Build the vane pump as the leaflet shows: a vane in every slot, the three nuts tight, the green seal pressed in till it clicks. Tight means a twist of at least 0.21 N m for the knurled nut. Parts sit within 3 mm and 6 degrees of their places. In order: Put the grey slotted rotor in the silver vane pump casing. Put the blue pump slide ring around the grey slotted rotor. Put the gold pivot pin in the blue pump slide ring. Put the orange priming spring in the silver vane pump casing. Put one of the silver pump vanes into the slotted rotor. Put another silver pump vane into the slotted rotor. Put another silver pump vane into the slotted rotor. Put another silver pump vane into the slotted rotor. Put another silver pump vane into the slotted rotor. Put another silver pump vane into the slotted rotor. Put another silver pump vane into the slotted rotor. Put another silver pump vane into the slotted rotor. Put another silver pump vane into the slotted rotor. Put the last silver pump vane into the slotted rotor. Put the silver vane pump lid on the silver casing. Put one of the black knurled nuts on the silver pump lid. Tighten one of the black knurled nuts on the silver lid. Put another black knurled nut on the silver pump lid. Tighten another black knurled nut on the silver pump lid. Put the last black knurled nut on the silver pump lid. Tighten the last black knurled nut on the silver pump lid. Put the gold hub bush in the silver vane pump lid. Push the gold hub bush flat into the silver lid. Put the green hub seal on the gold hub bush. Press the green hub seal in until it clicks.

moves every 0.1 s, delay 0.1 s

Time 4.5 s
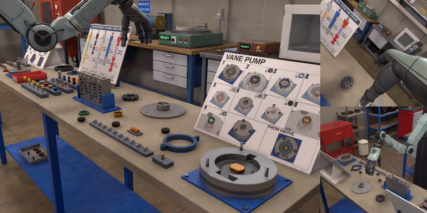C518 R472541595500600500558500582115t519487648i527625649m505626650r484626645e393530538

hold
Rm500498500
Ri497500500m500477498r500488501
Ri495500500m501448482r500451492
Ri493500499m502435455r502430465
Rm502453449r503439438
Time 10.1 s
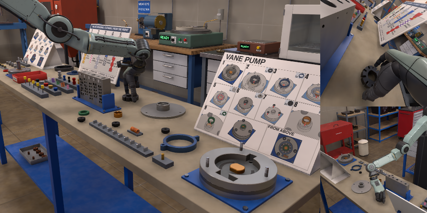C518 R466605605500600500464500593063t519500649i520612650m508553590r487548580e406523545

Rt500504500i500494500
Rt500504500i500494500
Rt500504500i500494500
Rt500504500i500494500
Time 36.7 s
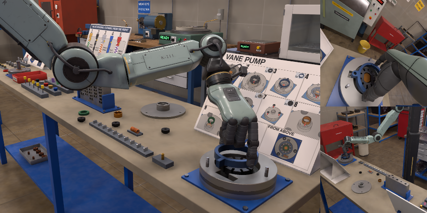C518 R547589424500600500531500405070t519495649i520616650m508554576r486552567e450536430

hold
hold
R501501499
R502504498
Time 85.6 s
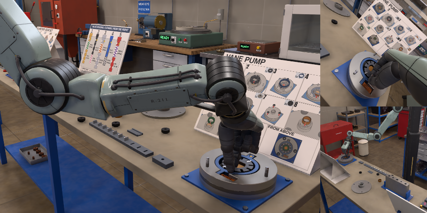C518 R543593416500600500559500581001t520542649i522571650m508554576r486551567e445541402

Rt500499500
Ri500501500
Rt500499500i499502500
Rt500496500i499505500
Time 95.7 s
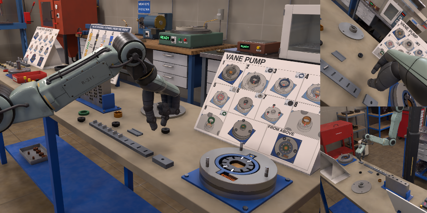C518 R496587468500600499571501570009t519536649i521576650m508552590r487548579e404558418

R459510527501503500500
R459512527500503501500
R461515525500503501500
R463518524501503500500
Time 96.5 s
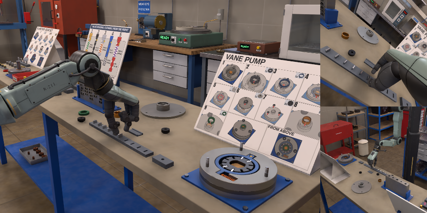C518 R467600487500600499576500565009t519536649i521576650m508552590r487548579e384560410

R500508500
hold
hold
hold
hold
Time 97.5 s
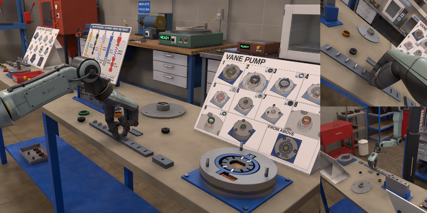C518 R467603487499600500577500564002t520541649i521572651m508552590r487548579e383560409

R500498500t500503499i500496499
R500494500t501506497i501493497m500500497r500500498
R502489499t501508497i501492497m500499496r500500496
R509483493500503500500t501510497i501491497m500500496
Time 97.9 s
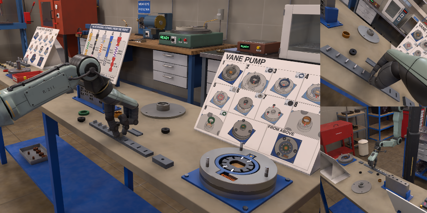C518 R467601487499600500577500564001t519541649i521570650m508553588r487548578e383560409

R517479485500507500500m500500496r500500496
R526479478500511500500m500500496r500500497
R533482472499513500500m500500496r500500497
R536485469499514500500m500500496r500501497
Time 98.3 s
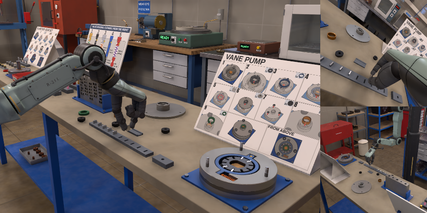C518 R476592480499600501584500554000t519542649i521570650m508552583r487549574e386560411

R537487468499515500500
R537489468499515499500m500500496r500501497
R537491468499515499500
R538492468499516499500m500501497r500501497
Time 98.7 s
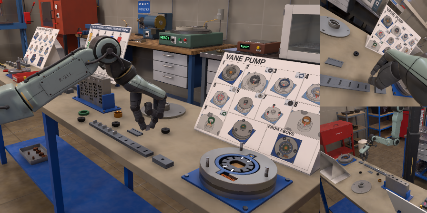C518 R493587465500600501594500534000t519542649i521570650m508553579r487550570e392560415

R538494468499516500500
R538495468499515500500
R538496468499515499500t502509498m500501499r500501499
R538497467499515499500
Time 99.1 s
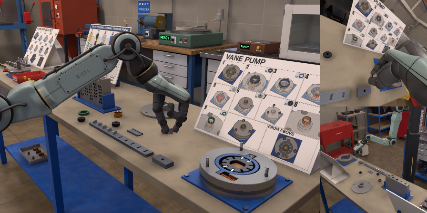C518 R509584451499600501599501511001t519542649i521570650m508554577r487551568e403558418

R538499467499515499500
R538501467499516499500
R538503468499516499500
R536506470499514499500
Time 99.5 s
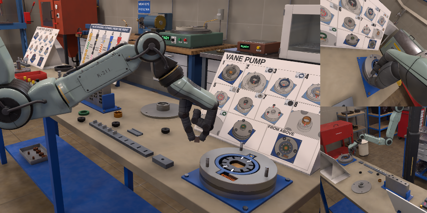C518 R526584436499600500599501487001t520542649i521570650m508555576r487551567e415556418

R531510474499512499500
R521513482499509499500
R512513490499505499500
R505509496
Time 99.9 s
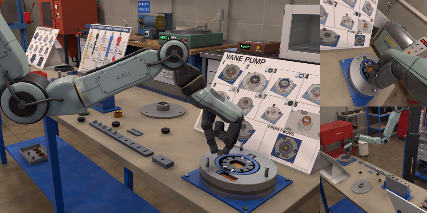C518 R538589426499600500596501471001t520542649i521570650m508555576r487551567e425552418

hold
hold
hold
R501503501
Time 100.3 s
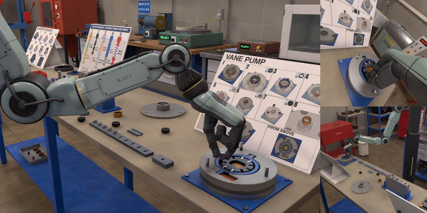C518 R539590426500600499596500471001t520542649i521570650m508555576r487551567e425552418

R502506501501501499500
R502506501
R500505500
R500503500
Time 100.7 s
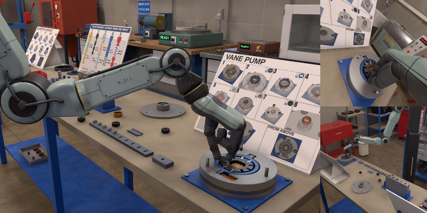C518 R539592426501600500595499470001t520542649i521570650m508555576r487551567e425552418

hold
hold
Rt501507498i501493498
Rt500502499i500498499
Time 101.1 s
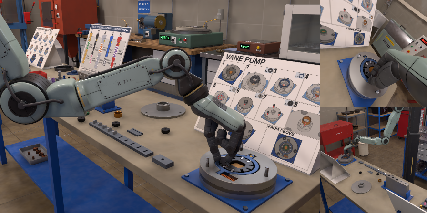C518 R539593426501600500595499470001t520542649i521570650m508555576r487551567e425552418

Rt500499500i500501500
hold
Rt500499500i500501500
Ri500501500
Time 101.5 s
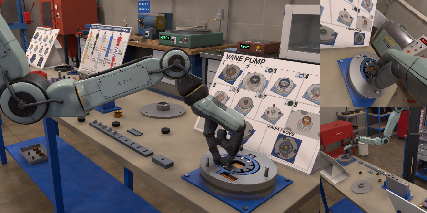C518 R539593426501600500595499470003t519541649i521572650m508555576r487551567e425552418

Rt500497500i499503500
Rt500494500i499506500m500498503r500499503
Rt500493500i499504500m500499504r500497507
Ri500502500m500499509r500497508
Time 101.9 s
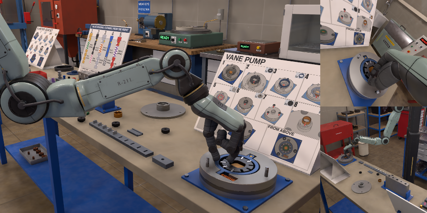C518 R539593426501600500595499470006t519539649i521576650m508553577r487551569e425552418

R499499500t500495500m500501506r500498508
R496491502500499500500m500500503r500500505
R492483507500497500500t500501500m500500503r500500504
R482482517500493500500t500502500m500500503
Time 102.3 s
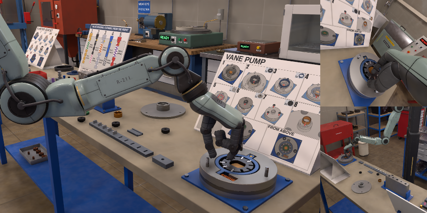C518 R538590427501600500596499471013t519533649i521577651m508553584r487548578e425552418

R471485525500489501500t500503500
R464490530500487501500m500500503
R462494533500486501500
R462497533500485501500
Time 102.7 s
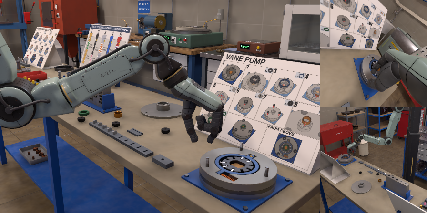C518 R525584438501600500599499487010t519536649i521577650m508553588r487548580e417555419

R462500533500485501500m500500501
R462501533500486501500
R462502533500486501500
R462503534501486501500
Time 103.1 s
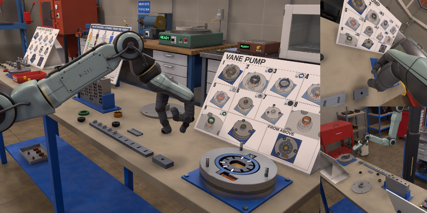C518 R508584453501600499600499509009t519536649i521577650m508553589r487548580e405558418

R462504534501486501500
R462506533500486500500
R462507533500485500500
R462508533501485501500
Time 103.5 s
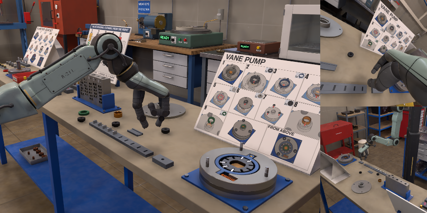C518 R491586468501600499595499530009t519536649i521577650m508553589r487548580e394559416

R462509533501486501500
R463511533501486501500
R464512532501486501500
R465515531500487501500
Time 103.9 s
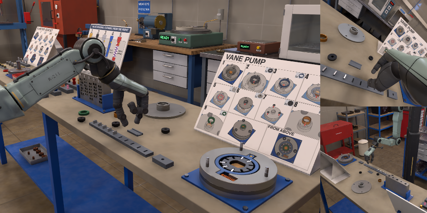C518 R475590483501600499586499550009t519536649i521577650m508553589r487548580e388560413

R467519529500488501500
R476521521501491501500
R486521513501494501500
R493518506
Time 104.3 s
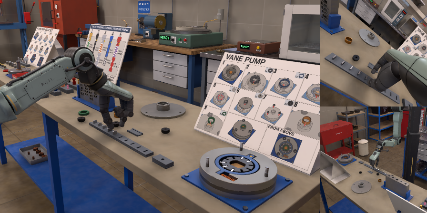C518 R463598493501600499578500563009t519536649i521577650m508553589r487548580e385560410

R498513501
R500507500501500500500
hold
hold
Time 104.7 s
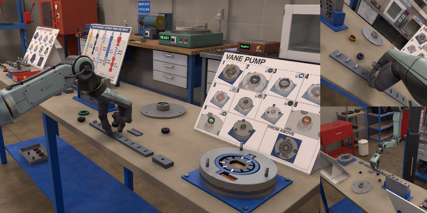C518 R462603494500600500577500564009t519536649i521577650m508553589r487548580e384560409

hold
R500501500t500503500i500495500
Rt500505500i500494500
Ri501494500
R500499500t500504500i501493499
R500499499t500504500i501492499
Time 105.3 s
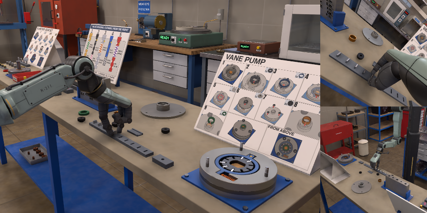C518 R462603494500600500577500564004t519540649i521573651m508553589r487548580e384560409

R500498499t500501500i500497499
R500494500t501505498i501495498m500500499r500500499
R502488499t501509497i501492497m500499496r500500496
R510482493500503500500
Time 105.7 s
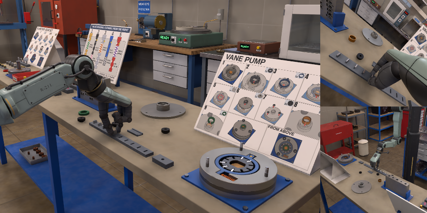C518 R462602494500600500577500564002t519540649i521570650m508553589r487548579e384560409

R519479485500506500500m500500496r500500496
R528480478500509500500m500500496r500500497
R535482474500511500500m500500496r500500497
R538485472499511500500m500500496r500501497
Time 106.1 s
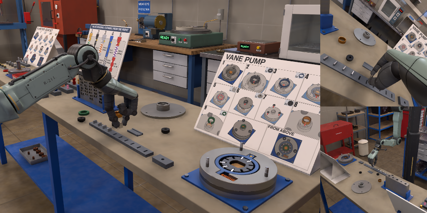C518 R469593488500600500582500557001t519541648i521569650m508553584r487548575e386560411

R540487470499512500500m500500496r500501497
R540489470499512499500
R540491470499512499500m500500497r500501497
R540492470499512500500
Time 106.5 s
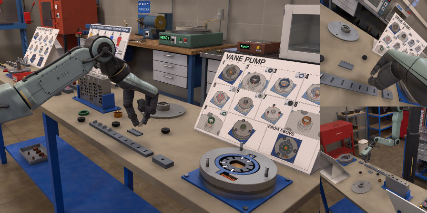C518 R487587475500600500591500542001t519541648i521569650m508553579r487549571e392560416

R540493469500512500500m500501497r500501498
R541494469500513499500
R541495470499513499500r500502499
R540496470499512499500
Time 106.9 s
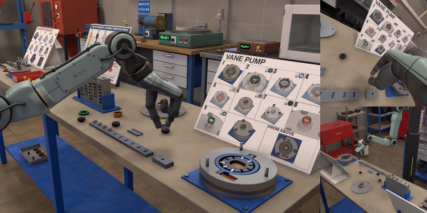C518 R505584461500600501597500524001t519541648i521569650m508553576r487550568e403558418

R540496470499512499500
R540497469499512499500
R541498469499513499500
R541500470500513499500
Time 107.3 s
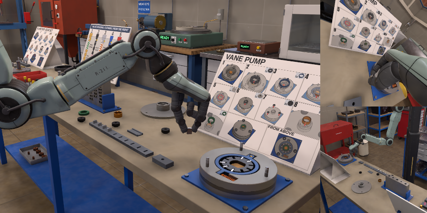C518 R522583447500600500600500506001t519541648i521569650m508554576r487552568e415556420

R541501470500512499500
R540503470499512499500
R540505470499512499500
R538509472499512499500
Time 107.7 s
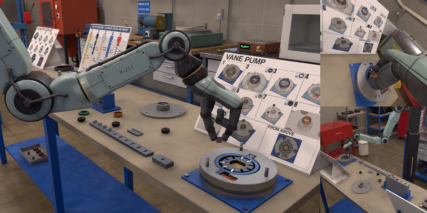C518 R540583433500600500599500487001t519541648i521569650m508554576r487552568e429551419

R533512476500510499500
R523514483500507499500
R513513491499504499500
R505508497
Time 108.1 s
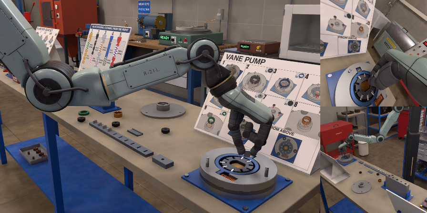C518 R554588423499600501596501472001t519541648i521569650m509554576r487552568e440545418

R501503500
R499501501500500499500
hold
R500500500
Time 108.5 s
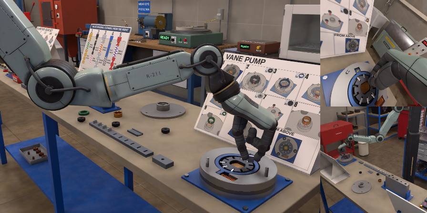C518 R556590422500600500596500471001t519541648i521569650m509554576r487552568e441544418

R502503500
R503505499500501499500
R502506499
R501506500
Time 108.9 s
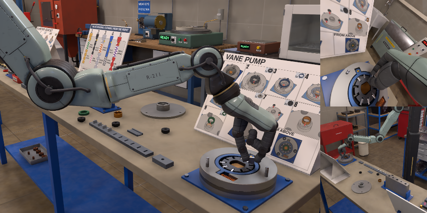C518 R556591421501600500596499470001t519541648i521569650m509554576r487552568e441544418

hold
hold
R500500500
hold
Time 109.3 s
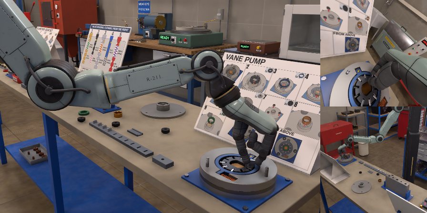C518 R557593422501600500595499470001t519541648i521569650m509554576r487552568e441544418

Rt502506499i501495499
Rt500502500i500498500
Rt500499500i500500499
Ri500500499
